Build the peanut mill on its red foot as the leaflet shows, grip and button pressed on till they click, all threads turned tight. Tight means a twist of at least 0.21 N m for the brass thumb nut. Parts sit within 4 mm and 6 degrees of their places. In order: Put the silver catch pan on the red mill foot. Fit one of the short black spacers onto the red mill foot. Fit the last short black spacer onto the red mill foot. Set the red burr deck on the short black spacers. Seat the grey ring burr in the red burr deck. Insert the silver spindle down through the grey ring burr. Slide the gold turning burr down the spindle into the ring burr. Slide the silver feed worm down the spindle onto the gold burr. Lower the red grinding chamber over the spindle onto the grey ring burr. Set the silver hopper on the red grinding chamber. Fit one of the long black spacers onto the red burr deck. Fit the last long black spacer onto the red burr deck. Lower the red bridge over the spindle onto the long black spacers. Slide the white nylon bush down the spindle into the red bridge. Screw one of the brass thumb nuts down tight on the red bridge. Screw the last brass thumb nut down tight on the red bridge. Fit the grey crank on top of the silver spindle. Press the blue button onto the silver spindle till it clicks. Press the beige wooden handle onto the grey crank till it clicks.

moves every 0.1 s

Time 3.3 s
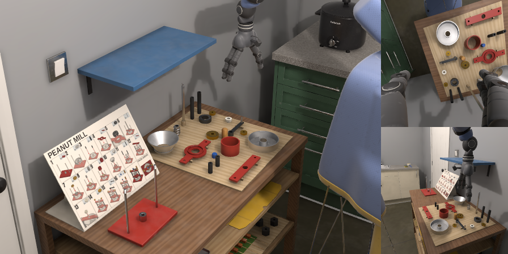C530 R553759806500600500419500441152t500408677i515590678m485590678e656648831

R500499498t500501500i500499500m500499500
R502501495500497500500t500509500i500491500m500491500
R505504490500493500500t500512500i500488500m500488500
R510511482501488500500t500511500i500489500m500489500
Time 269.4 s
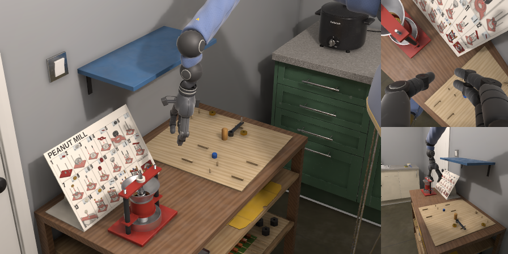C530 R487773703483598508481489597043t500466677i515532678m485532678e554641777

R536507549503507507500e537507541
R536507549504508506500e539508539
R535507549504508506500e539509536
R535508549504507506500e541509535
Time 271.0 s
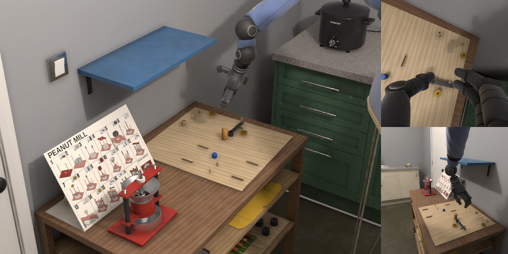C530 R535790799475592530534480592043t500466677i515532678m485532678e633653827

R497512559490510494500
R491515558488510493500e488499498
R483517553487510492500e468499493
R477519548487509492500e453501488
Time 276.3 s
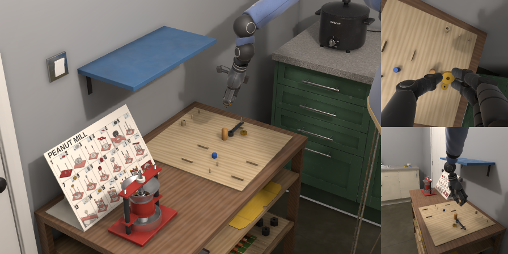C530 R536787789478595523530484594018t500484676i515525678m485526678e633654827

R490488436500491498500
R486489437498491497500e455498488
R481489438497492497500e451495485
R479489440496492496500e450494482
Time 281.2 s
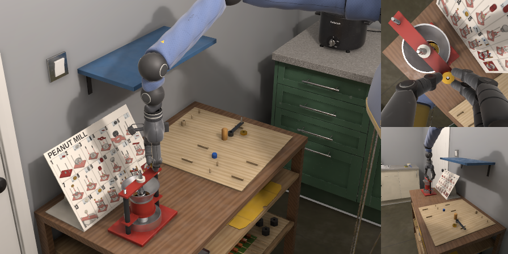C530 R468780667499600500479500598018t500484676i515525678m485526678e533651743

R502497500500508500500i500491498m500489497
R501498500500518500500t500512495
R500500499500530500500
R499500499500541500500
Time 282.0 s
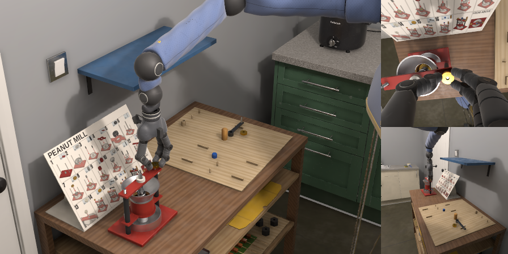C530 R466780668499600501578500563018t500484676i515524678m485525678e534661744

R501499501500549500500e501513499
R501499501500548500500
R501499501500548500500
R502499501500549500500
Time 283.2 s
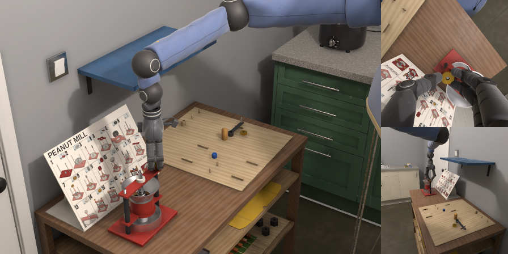C530 R467780671501600500504500400018t500484676i515524678m485525678e538677747

R504498499500547500500e500502500
R503499499500547500500e500503499
R503499498500546500500e500503499
R503499498500546500500e500503499
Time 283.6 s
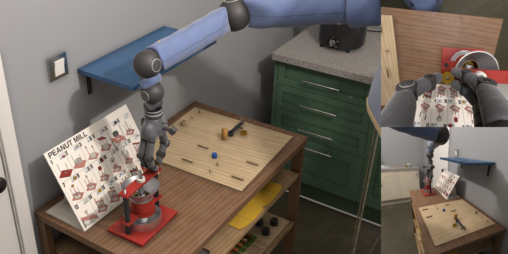C530 R468780670501600499445500417018t500484676i515524678m485525678e539677748

R503499498500547500500e500503499
R503499498500547500500e500503499
R502499497500547500500e500502499
R502499497500546500500e499501498
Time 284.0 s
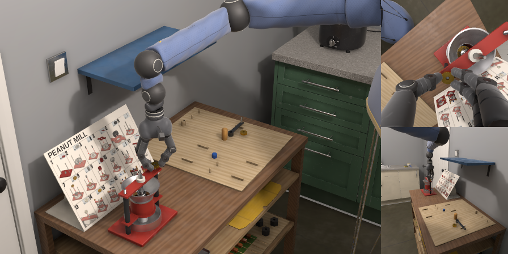C530 R469780669500600499404500473018t500484676i515524678m485525678e539678749

R502498498500543500500e497492498
R501499498500537500500e495480498
R501499499500524500500e495483497
R502498500500510500500
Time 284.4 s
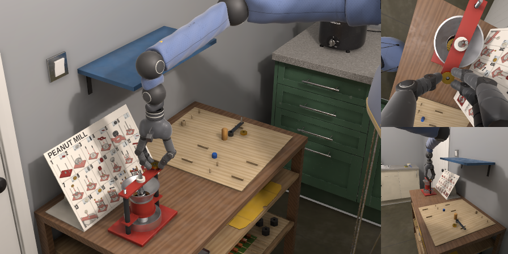C530 R469780668500600499404500528018t500484676i515524678m485525678e538672748

hold
hold
Rt500508497i500494498m500493498e498497497
R502498500501498500500t500502500i500499500m500498500e496492495
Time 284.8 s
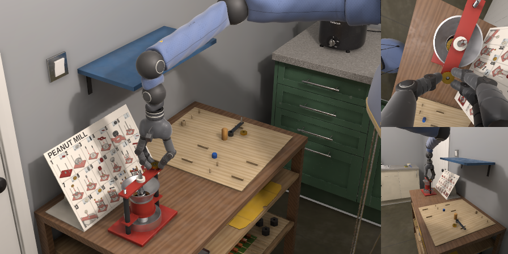C530 R469780668500600499404500528018t500484676i515525678m485525678e538671749

R502497500501497500500t500499500i500501500m500501500
R501497501500496500500t500498500i500502500m500502500
R499497501500490500500t500496500i500503500m500503500
R497497500501482500500t500493500i500505500m500505500
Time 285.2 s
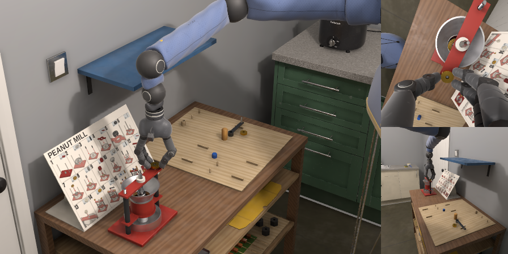C530 R469780669500600499401500517025t500480677i515528679m485528678e537669748

R497496499501468500500t500488499i500506499
R499496499501457500500t500488499i500502500m500501500e496486495
R501497500501453500500t500494500i500498500m500497500e496486495
R501497500500452500500t500499500
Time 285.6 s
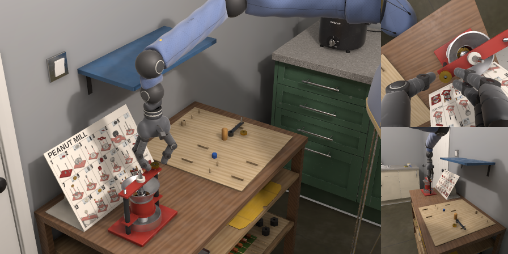C530 R468779669500600500411500454039t500468676i515530678m485529678e536663746

R501498500500452500500e497488496
R500498501500452500500t500502500
R499497500500452500500
R500498499500452500500t500501500e497486494
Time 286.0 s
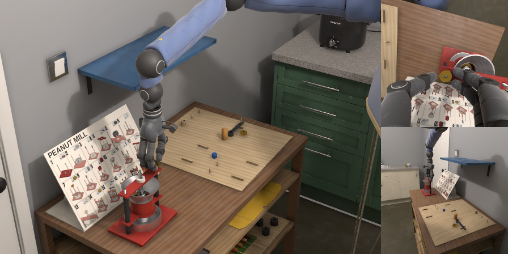C530 R467779669500600500457500410035t500470676i515529678m485528678e535657746

R500499499500452500500
R501499499500452500500
R501498499500451501500e496487494
R500498498500451501500
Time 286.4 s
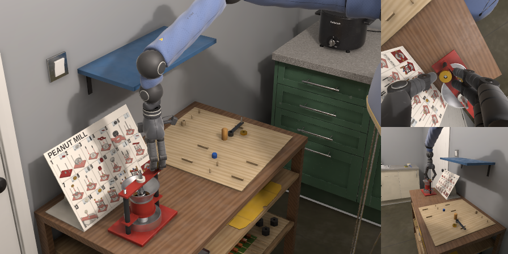C530 R467778669500600500538500408035t500471676i515529678m485528678e534650743

R500498498501451500500
R501500498501451500500e496486489
R500497498500450501500
R501497498500450500500
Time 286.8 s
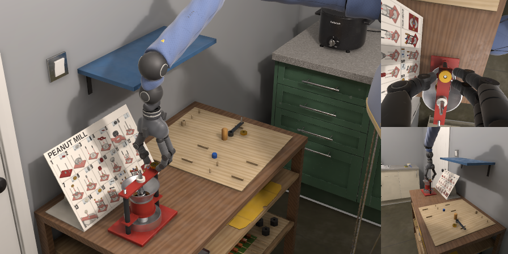C530 R467779669500600500591500460035t500471676i515529678m485528678e532643740

R500496498500450500500e497482489
R501499498500450500500e496484486
R501498498500449500500
R501499498500449500500
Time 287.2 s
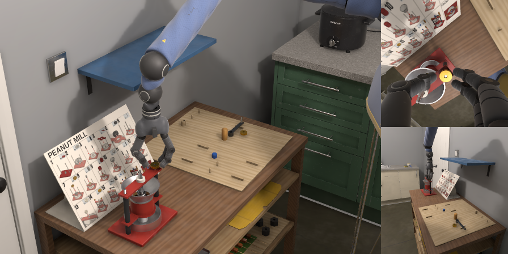C530 R467779669500600500594500535035t500471676i515529678m485528678e531634735

R502499498500450501500e497483485
R502499498500449501500
R503500498500448500500
R503501498500448500500
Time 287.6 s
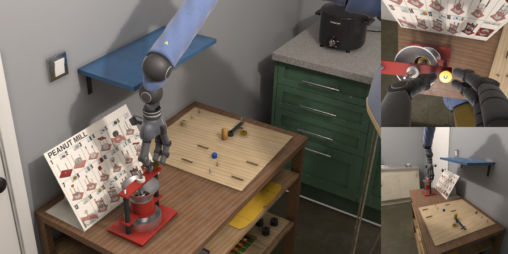C530 R467779668500600500541500591035t500471676i515528678m485528678e531626729

R502501498500448500500e497484479
R501500499500458501500
R502501499501479501500e498502494
R502502500500495500500
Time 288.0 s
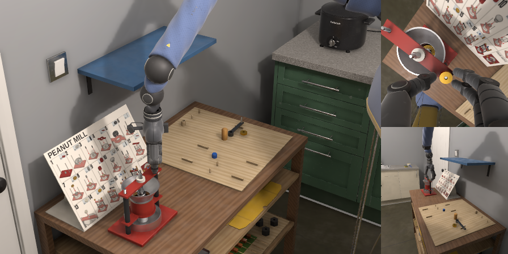C530 R467781668500600500493500600035t500471676i515528678m485528678e530620723

R501502500e498515505
R501501500500500500500e498514504
Re498510501
hold
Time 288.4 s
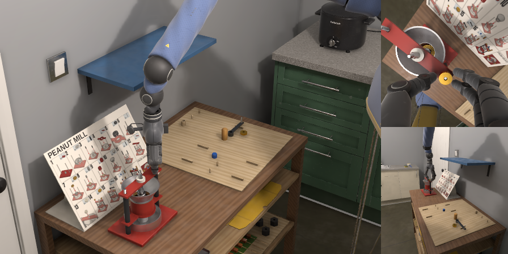C530 R467781668500600500493500600034t500471676i515528678m485528678e530624725

hold
hold
R501498499500501500500t500504501i500494500m500494500e499508502
R501497499500503500500e500509505
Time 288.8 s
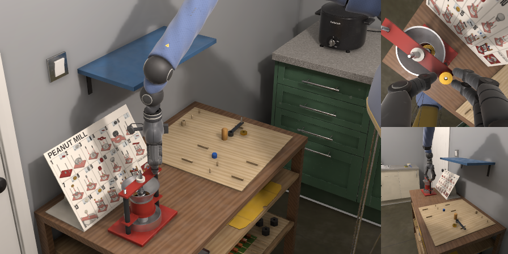C530 R467781668500600499495501600031t500472677i515526678m485525678e530624726

R501496499500504500500t500505500i500494500m500494500e500508504
R501495499501506500500t500506500i500494500m500494500e499507501
R500496499501511500500t500506500i500494500m500494500e499507501
R500497498500517500500t500502500i500494500m500494500
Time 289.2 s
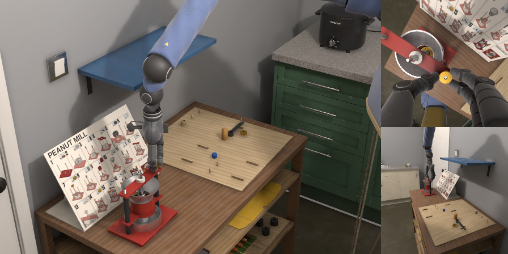C530 R467780668500600500505500600021t500477677i515521679m485521679e530626728

R500498499500529500500t500505498i500496498m500495498
R500499499500541500500t500510496i500492496m500491496
R500499499500547500500t500515494i500490495m500489495
R500498500500549500500t500514494e501522511
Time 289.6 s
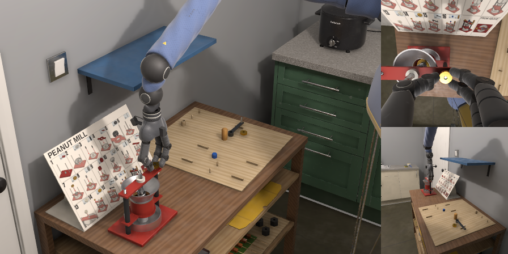C530 R467780668500600500565500576018t500479677i515520678m485519678e531633733

R500498500500550500500t500514495i500489497m500488496
R501498500500551500500
R501497500500551500500i500489496e502520509
R501498500501551500500
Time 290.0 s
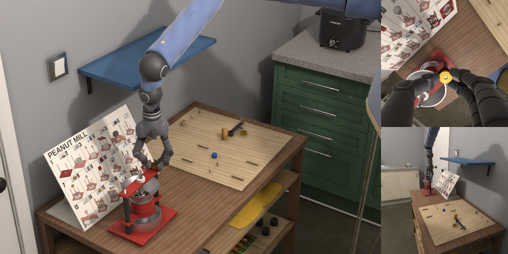C530 R467780669500600500600500509018t500479677i515520678m485519678e532642739

R501498500501551500500
R501498500500550500500e501519507
R502498500500550500500
R502498500500550500500
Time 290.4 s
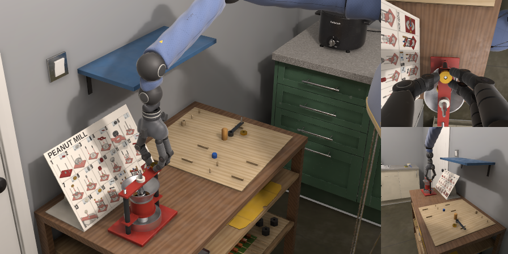C530 R467780669500600500577500437018t500479677i515520678m485519678e533649742

R502498500500549500500e502517504
R503498500500548500500
R503498500500548500500
R503498499500549500500
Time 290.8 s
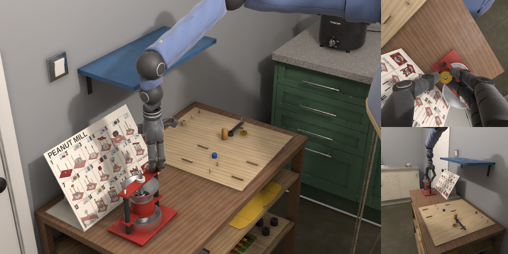C530 R467780669500600500514500401018t500479677i515520678m485519678e534657745

R503498499500549500500e501516501
R503498499500548500500
R503498498500548500500
R503498498500548499500e501515498
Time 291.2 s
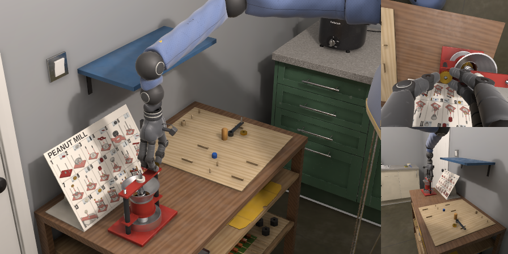C530 R467780669500600500444500417018t500479677i515520678m485519678e536663747

R502498498500548499500
R502498497500549500500
R502498497500549501500e502512501
R502498498500548500500
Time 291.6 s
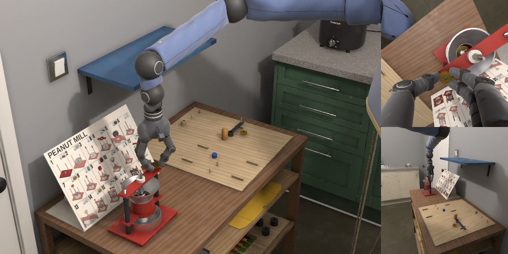C530 R468780669500600500403500477018t500479677i515520678m485519678e537669747

R502498497500548500500
R501498497500540500500e501510498
R501498498500523500500e500500499
R501498498500508500500
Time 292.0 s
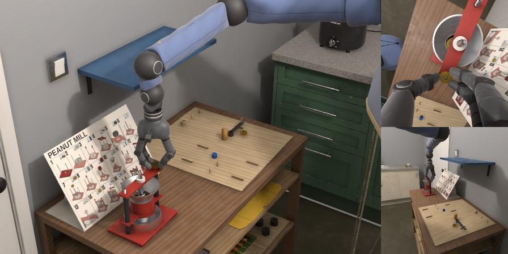C530 R468780669500600500403500525018t500479677i515520678m485519678e537671747

R501498498500502500500
hold
hold
R501497498500499500500t500508497i500494498m500494498e498495497
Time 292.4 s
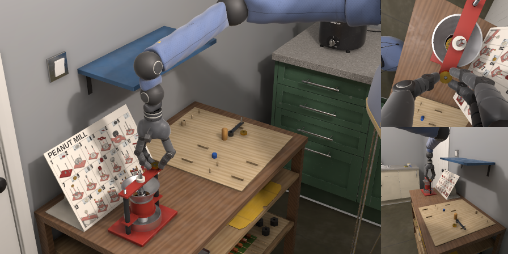C530 R468781669500600500403500526018t500479677i515520678m485519678e537671747

R501497498500497500500t500501500i500499500m500499500e498490498
R501496499500489500500t500499500i500501500m500501500e498492498
R501496499500480500500t500497500i500503500m500503500e499494499
R501496500500468501500t500497499i500503499m500503499e498491499
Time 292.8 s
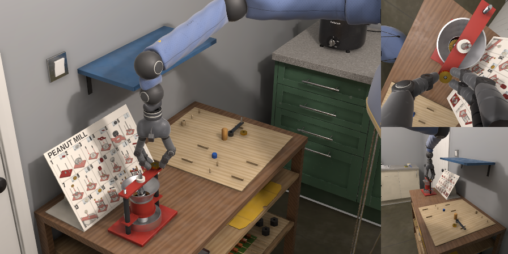C530 R468780669500600500401500510022t500476677i515522678m485521679e536667747

R502496500500457501500t500493499i500507499m500508499e497489498
R501496500500453500500i500505500e498487498
R501497501500453500500t500496500m500505500
R501498500500453500500
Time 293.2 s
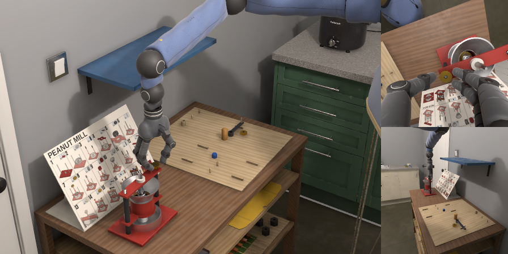C530 R468779669500600499422500438035t500470676i515527678m485528678e535661747

R500498500501452500500
R500499500501452500500e496488493
R500498499500452500500
R500498499500451500500e496486493
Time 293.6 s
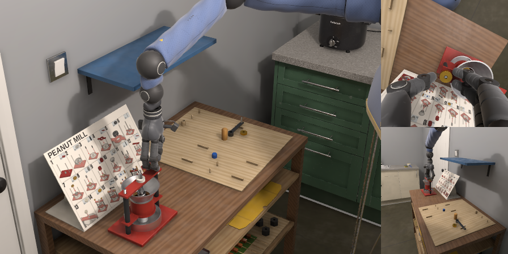C530 R467779670500600500484500401035t500470676i515527678m485528678e534656745

R500498498500451500500
R500498498500451500500
R500499499500451500500e496484491
R500498499500450501500
